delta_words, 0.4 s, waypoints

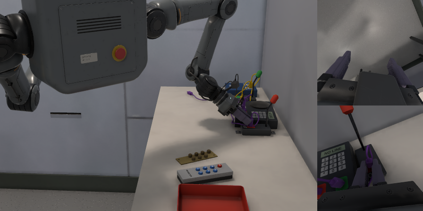R 344 583 1396, 76 60 -27, -33 0 -94, 15. L -482 516 1584, 0 100 0, 81 0 59, 94. Base. Camera 1416, 0 35 94, 100 1 0

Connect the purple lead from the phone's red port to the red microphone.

R up 7 tipaway 0 close 7 L right 0 B500500500
